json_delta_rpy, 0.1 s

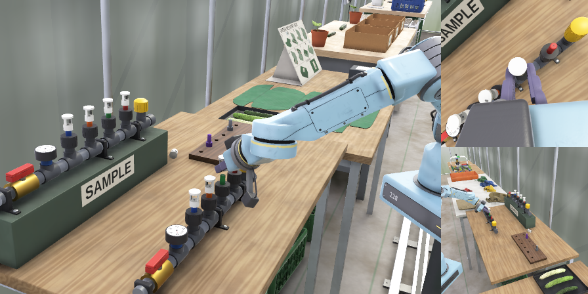R 706 -15 132, 21 -76 -62, -96 -26 -1, 18. Base. Camera 1078 882 571, -35 -86 -37, -93 36 5

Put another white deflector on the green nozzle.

{"arm": {"position": {"x": -0.1, "y": 0.1, "z": -4.1}, "rotation": {"roll": -0.4, "pitch": -1.0, "yaw": 0.0}, "grip": 0.00}}
